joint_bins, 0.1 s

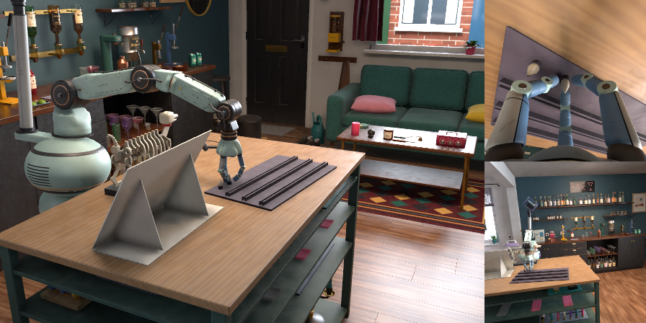R joints 87 71 40 6 68 -81, 27 -701 35, 0 0 -100, 99 -14 0, 25, tips 0 -21 147, 18 10 147, -18 10 147. Torso joints 307. Base. Camera -1505 -1522 683, 85 42 -32, 45 -89 0

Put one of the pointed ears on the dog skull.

128 128 128 128 128 128 36 128 133 128 125 126 129 131 126 129 128 128 128 128
